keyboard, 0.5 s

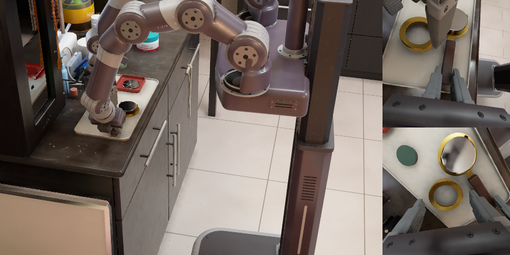R -266 1112 1706, 1 100 0, 75 0 -66, 88. L -219 1137 1612, 14 81 57, 97 -1 -23, 21. Base. Camera 1164, 1 58 82, 100 -2 0

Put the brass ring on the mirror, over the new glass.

R> a2 f23 q1 x4 L> x21
